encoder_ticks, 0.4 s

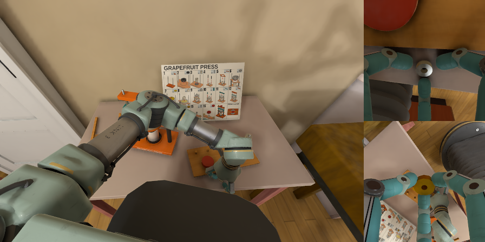R joints 127 73 -95 121 -118 140 49, 336 -369 337, 1 0 -100, -65 76 0, 22, tips 0 -19 146, 17 10 145, -17 9 146. L joints 78 -3 -106 99 -132 92 44, 359 -100 0, 0 0 -100, 83 -56 0, 33, tips 0 25 133, 21 -12 133, -21 -12 133. Torso joints 326. Base. Camera 103 13 600, 67 14 -73, 20 -98 0
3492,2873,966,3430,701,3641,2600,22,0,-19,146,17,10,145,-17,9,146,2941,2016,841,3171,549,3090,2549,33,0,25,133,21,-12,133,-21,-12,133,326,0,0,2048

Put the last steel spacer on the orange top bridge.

3492,2873,966,3430,701,3641,2600,8,1,-6,140,1,1,137,-1,-1,138,2940,2015,840,3170,548,3089,2549,27,0,20,133,17,-10,133,-17,-10,133,326,0,0,2048
